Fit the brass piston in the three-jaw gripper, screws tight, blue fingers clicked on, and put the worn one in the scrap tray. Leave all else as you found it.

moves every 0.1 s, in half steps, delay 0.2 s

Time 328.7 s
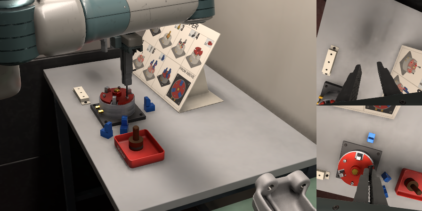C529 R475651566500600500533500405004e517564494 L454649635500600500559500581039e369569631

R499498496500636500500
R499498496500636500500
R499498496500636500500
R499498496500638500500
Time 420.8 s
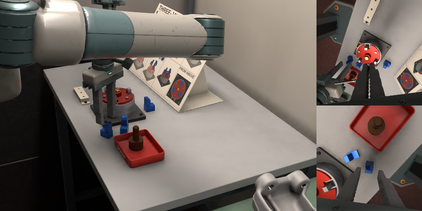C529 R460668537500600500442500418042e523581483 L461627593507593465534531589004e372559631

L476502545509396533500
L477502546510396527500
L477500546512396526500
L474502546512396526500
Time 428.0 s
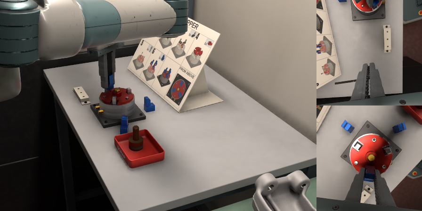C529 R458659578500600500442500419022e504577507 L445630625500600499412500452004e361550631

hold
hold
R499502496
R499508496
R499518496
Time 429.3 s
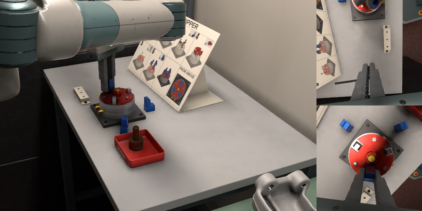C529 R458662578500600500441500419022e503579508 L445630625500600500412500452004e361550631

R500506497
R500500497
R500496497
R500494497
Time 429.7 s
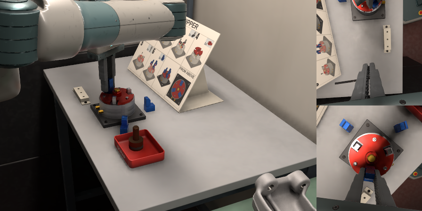C529 R458662578500600500441500419022e503579507 L445630625500600499412500452004e361550631

hold
hold
R499494496501500502519
hold
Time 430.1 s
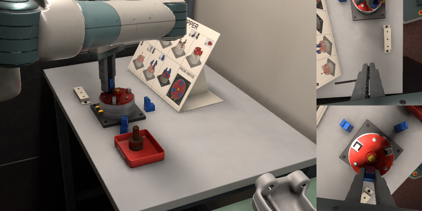C529 R459662578500600500441500419022e503579507 L445630625500600499412500452004e361550631

R498494497500500500500
hold
hold
R500498497
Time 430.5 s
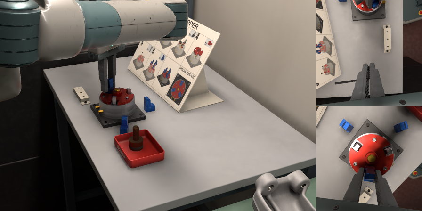C529 R458662578500600500441500419041e504578507 L445630625500600499412500452004e361550631

R500490497
R500474497
R500448497
R502422496500498500500
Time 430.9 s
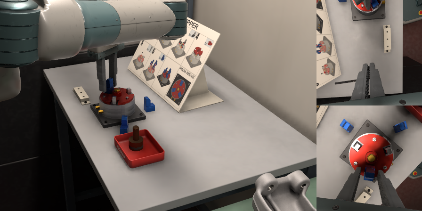C529 R458660578500600500441500419041e504577507 L445630625500600499412500452004e361550631

R515418497500488500500
R533438498500470500500
R560478498500450500500
R583520499500430500500
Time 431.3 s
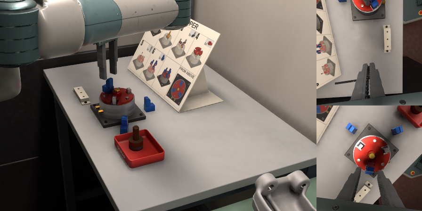C529 R461648578500600500448500415041e506570506 L445630625500600499412500452004e361550631

R600550499500416500500
R608564498500408500500
R605568498500410500500
R596570499500416500500
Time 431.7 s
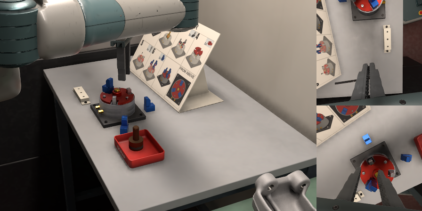C529 R477654578500600500493500400041e511572501 L445630625500600499412500452004e361550631

R579562500502432499500
R553552498502452499500
R530532498502472499500
R510516497
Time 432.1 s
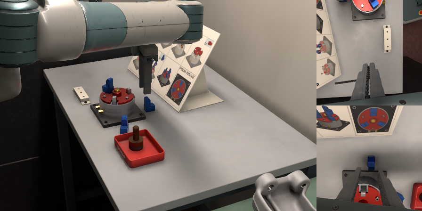C529 R491665579499600499533500406041e512577499 L445630625500600499412500452004e361550631

hold
hold
hold
R499512496
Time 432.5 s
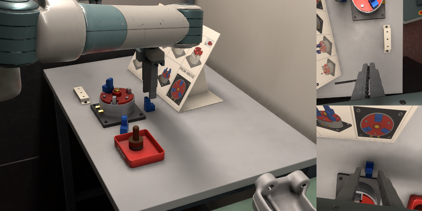C529 R494668579499600500541500409041e512580498 L445630625500600499412500452004e361550631

R499530496
R499550496
R500560497
R500552497
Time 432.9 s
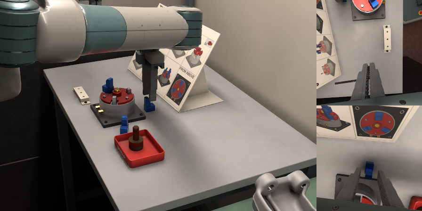C529 R494673579499600500541500409041e511583498 L445630625500600499412500452004e361550631

R499536498502500499500
R498518497
hold
hold
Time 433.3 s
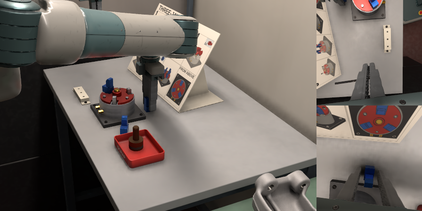C529 R494680579500600500541500409041e509587499 L445630625500600499412500452004e361550631

hold
R500498497500500500460
R499498498500500500460
R499498498500500500476
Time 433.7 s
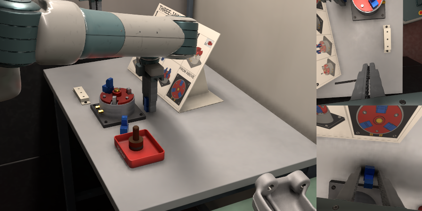C529 R494681579500600500541500409024e510587499 L445630625500600499412500452004e361550631

hold
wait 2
R498482497
R494462495
R484430495
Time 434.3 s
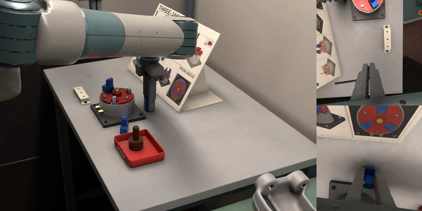C529 R494681579500600500541500409022e509587499 L445630625500600499412500452004e361550631

R470408492
R456392490
R447386489
R442384488
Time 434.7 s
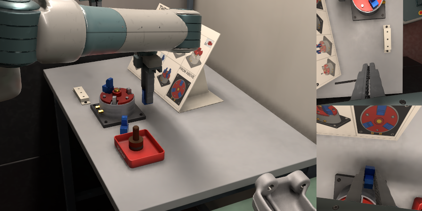C529 R490669578500600500541500409022e513579498 L445630625500600499412500452004e361550631

R439390487
R446420490
R456458490
R473514493
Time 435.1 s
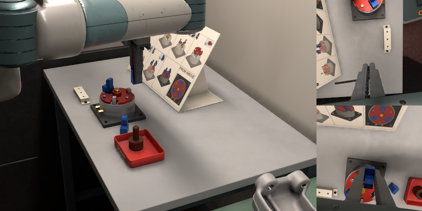C529 R480649577500600500541500409022e513568499 L445630625500600499412500452004e361550631

R484554495
R494566495
R498552497
R499526498
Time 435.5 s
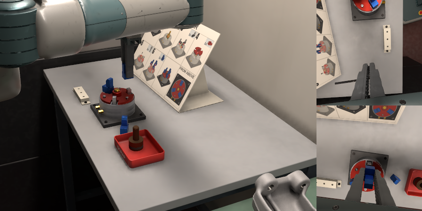C529 R475650576500600499541500409022e512569500 L445630625500600499412500452004e361550631

hold
hold
R499498496
hold
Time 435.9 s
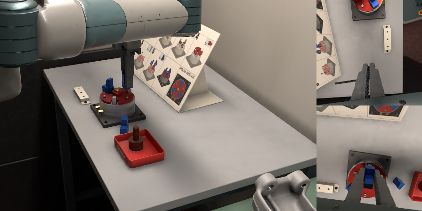C529 R475657576500600500541500409022e511574501 L445630625500600499412500452004e361550631

hold
R500500497
R500502497
R500506497
R499508496
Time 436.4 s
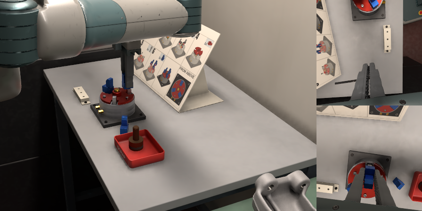C529 R475658576500600500541500409022e511574501 L445630625500600499412500452004e361550631

R498508497
R498506497
hold
hold
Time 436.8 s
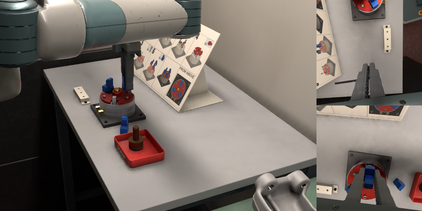C529 R475659576500600500541500409022e511575501 L445630625500600499412500452004e361550631

R500498497
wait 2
R499502496
R499508496
R499518496
R500524497
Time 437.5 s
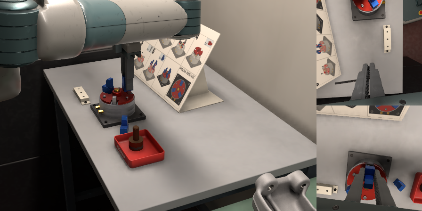C529 R475660576500600500541500409022e511575501 L445630625500600499412500452004e361550631

R499524498
R500520497
hold
R500520497
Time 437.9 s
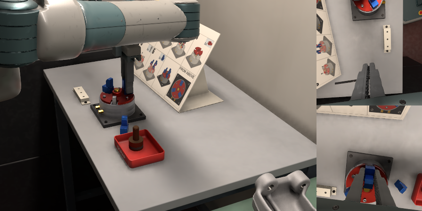C529 R475663576500600500541500409022e510577501 L445630625500600499412500452004e361550631

hold
hold
hold
R499516496
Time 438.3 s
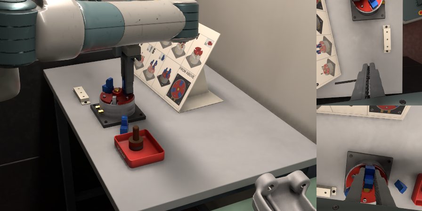C529 R475663576500600500541500409022e510577501 L445630625500600500412500452004e361550631

R499512496
R499506496
R499500496
R499496496
R500494497
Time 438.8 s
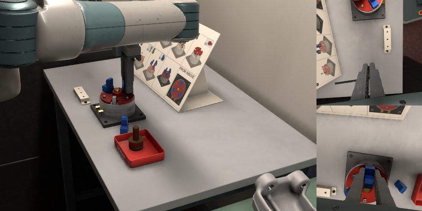C529 R475663576500600500541500409022e510577501 L445630625500600499412500452004e361550631

hold
hold
R499494496
R499494496500500500519
hold
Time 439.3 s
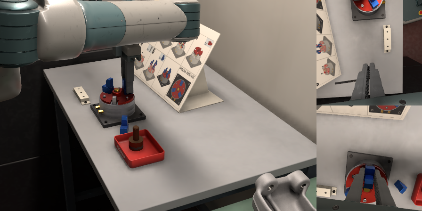C529 R475662576500600500541500409022e511577501 L445630625500600499412500452004e361550631

hold
hold
R499496498
R499484498
R499466498
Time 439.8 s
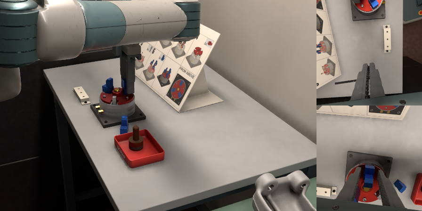C529 R475662576500600500541500409041e511576501 L445630625500600499412500452004e361550631

R499438496
R498414494
R499408488500494500500
R499420478500484500500
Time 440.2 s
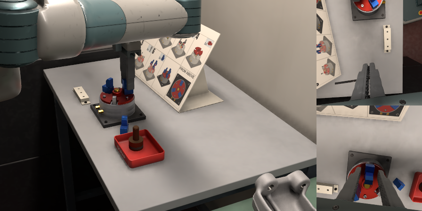C529 R475655576500600500541500409041e512571500 L445630625500600499412500452004e361550631

R499458458500464500500
R499500437500446500500e532492462
R496538416500430500500
R496558406500420500500
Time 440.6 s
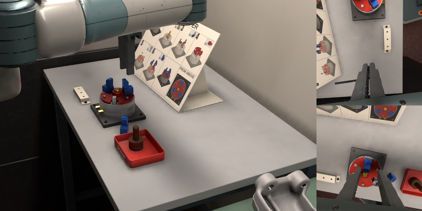C529 R475643572500600500553500415041e516565496 L445630625500600499412500452004e361550631

R495568402498414501500
R495570402498414501500
R494572410498422501500
R496570424500434500500
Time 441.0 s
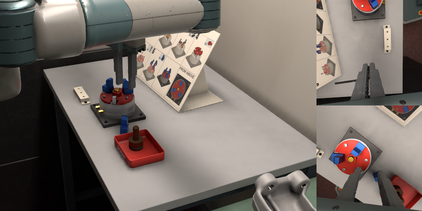C529 R475652558500600500583500445041e522568489 L445630625500600499412500452004e361550631

R496560446500454500500
R498544467500474500500
R499524486
R500510493
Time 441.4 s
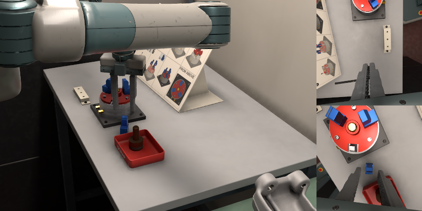C529 R474666544500600500599500486041e526576480 L445630625500600499412500452004e361550631

hold
R499500496500500500500
hold
hold
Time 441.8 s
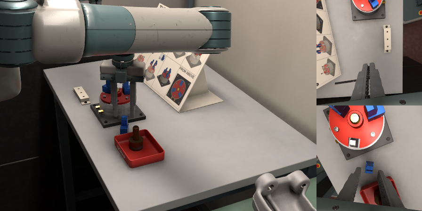C529 R474668543500600500599500489041e526576480 L445630625500600499412500452004e361550631

R499498498
hold
hold
R499498498
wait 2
R499512498
R499528498
R500550497
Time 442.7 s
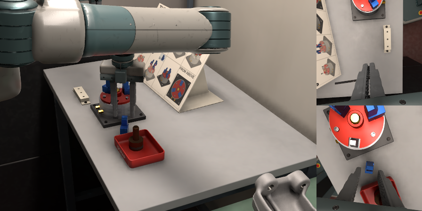C529 R474668543500600500599500489041e526577480 L445630625500600499412500452004e361550631

R500560497
R499554496500498500500
R500536497
R498518497
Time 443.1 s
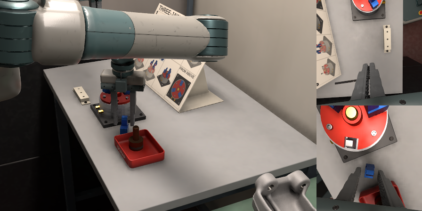C529 R474678543500600500599500489041e524583480 L445630625500600499412500452004e361550631

hold
hold
R500498497
R500498497500500500460
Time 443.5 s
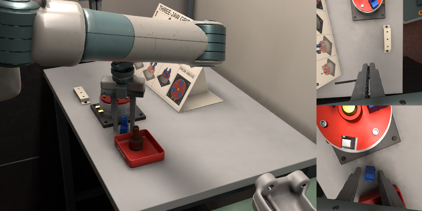C529 R474681543500600500599500490041e524585480 L445630625500600499412500452004e361550631

R500498497500500500460
R500498497500500500476
hold
hold
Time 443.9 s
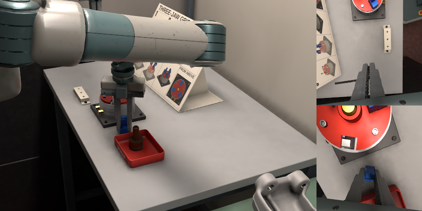C529 R474681543500600500599500490022e524585480 L445630625500600499412500452004e361550631

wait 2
R498482501
R496464505
R490434517
R484412529
R479398542
R474392553
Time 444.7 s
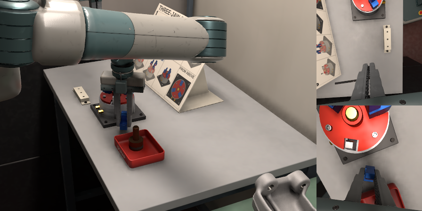C529 R473673545500600500599500490022e524579483 L445630625500600499412500452004e361550631

R472390557
R472394557
R475418550
R478454541
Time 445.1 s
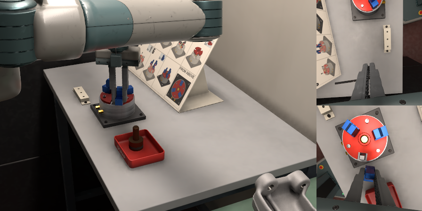C529 R469655555500600500599500490022e520568491 L445630625500600499412500452004e361550631

R486508525
R494548512
R497562502
R500548500
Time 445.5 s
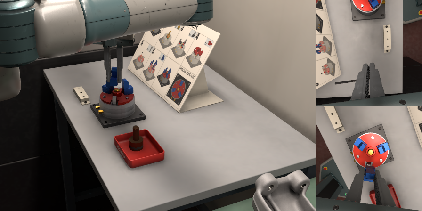C529 R465649562500600499599500490022e516567496 L445630625500600499412500452004e361550631

R499526498
hold
R498500497
hold
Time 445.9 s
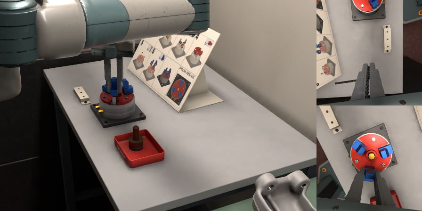C529 R465657562500600499599500490022e515571496 L445630625500600499412500452004e361550631

hold
hold
R500498497
R502498496
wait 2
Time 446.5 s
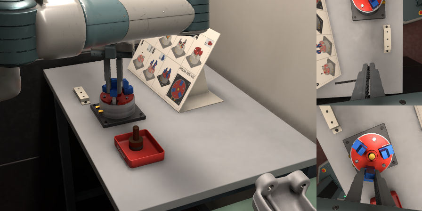C529 R465657562500600500599500490022e515571496 L445630625500600499412500452004e361550631

hold
R499500496
R499502496
R498506497
R499508498
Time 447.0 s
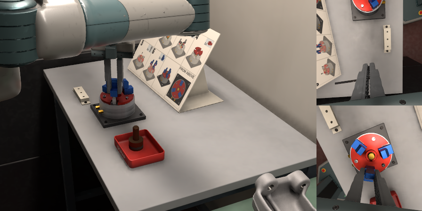C529 R465657562500600500599500490022e516572496 L445630625500600499412500452004e361550631

R499508498
R500506497
R499504496
hold
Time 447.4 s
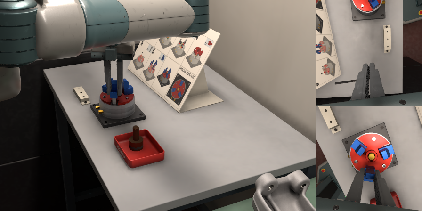C529 R465659562500600500599500490022e515573496 L445630625500600499412500452004e361550631

hold
hold
R500502497
R500508497
R500518497
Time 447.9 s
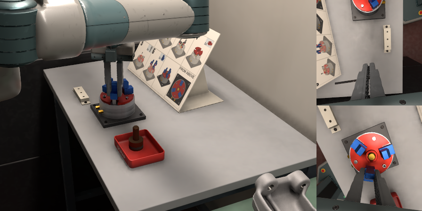C529 R465660562500600500599500490022e515573496 L445630625500600499412500452004e361550631

R499524498
R499524498
R498520497
R500520497
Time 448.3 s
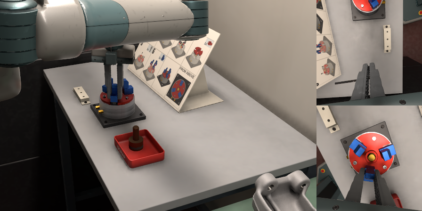C529 R465662562500600499599500490022e515575496 L445630625500600499412500452004e361550631

hold
hold
R500516497
R499512496
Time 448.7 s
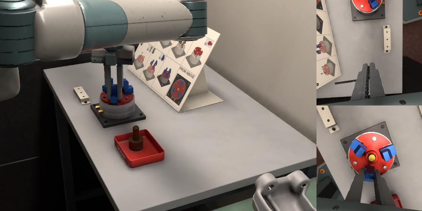C529 R465663562500600500599500490022e515575496 L445630625500600500412500452004e361550631

R499506496
R499500496
R499496496
R499494496
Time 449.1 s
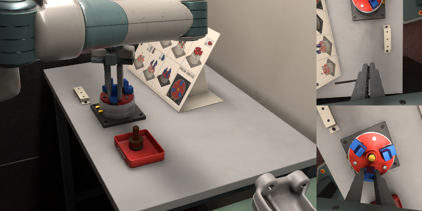C529 R465663562500600500599500490022e515575496 L445630625500600499412500452004e361550631

hold
hold
R500494497
R500494497502500499519
hold
